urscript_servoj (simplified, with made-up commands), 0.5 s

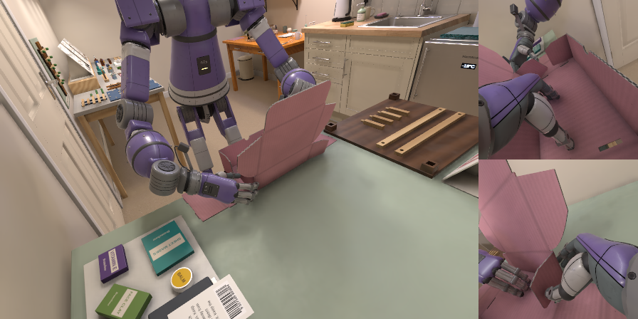R joints 50 24 -25 58 98 -63 -12, 520 -91 827, -35 81 -48, 93 35 -10, 52, tips 15 13 125, 21 81 125, 4 79 125, -12 78 121. L joints 42 24 -31 93 58 -73 -49, 442 68 797, 1 -1 -100, -23 97 -1, 85, tips 14 1 126, 21 -95 127, 5 -103 125, -12 -101 121. Torso joints 469. Base. Camera 1016 -284 1261, -78 29 -56, 43 89 -14
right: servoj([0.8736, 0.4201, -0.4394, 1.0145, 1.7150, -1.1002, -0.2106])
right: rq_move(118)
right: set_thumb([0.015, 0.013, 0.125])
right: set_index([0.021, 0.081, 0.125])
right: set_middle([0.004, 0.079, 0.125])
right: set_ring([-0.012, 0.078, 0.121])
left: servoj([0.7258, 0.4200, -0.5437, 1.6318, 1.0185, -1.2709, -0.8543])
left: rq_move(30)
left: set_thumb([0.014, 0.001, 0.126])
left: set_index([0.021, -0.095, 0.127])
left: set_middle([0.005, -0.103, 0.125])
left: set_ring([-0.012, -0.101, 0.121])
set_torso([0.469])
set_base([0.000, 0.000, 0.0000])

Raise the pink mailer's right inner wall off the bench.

right: servoj([0.6730, 0.6678, -0.4001, 1.4531, 1.5824, -0.8547, -0.0002])
right: rq_move(133)
right: set_thumb([0.015, 0.016, 0.125])
right: set_index([0.021, 0.078, 0.125])
right: set_middle([0.004, 0.077, 0.125])
right: set_ring([-0.012, 0.079, 0.121])
left: servoj([0.7220, 0.4160, -0.5463, 1.6104, 1.0150, -1.2621, -0.8616])
left: rq_move(71)
left: set_thumb([0.015, -0.004, 0.127])
left: set_index([0.020, -0.095, 0.128])
left: set_middle([0.004, -0.101, 0.125])
left: set_ring([-0.012, -0.102, 0.121])
